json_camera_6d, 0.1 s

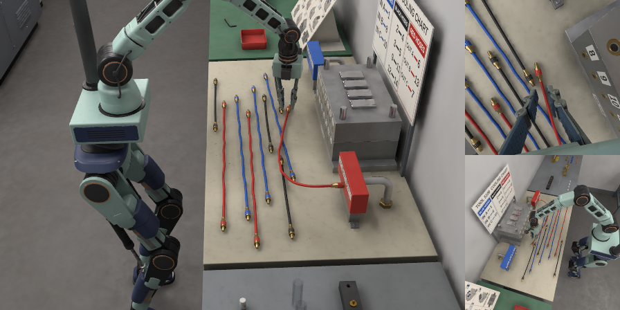R 194 -186 1911, 6 74 67, 97 11 -20, 24. Base. Camera 1095, -3 -79 -61
{"arm": {"position": [0.194, -0.186, 1.911], "rotation": [0.219, -0.660, 0.718, 0.974, 0.106, -0.200], "gripper": 0.024}, "base": [0.000, 0.000, 0.000]}

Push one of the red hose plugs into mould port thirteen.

{"arm": {"position": [0.195, -0.161, 1.927], "rotation": [0.219, -0.660, 0.719, 0.974, 0.104, -0.201], "gripper": 0.024}, "base": [0.000, 0.000, 0.000]}
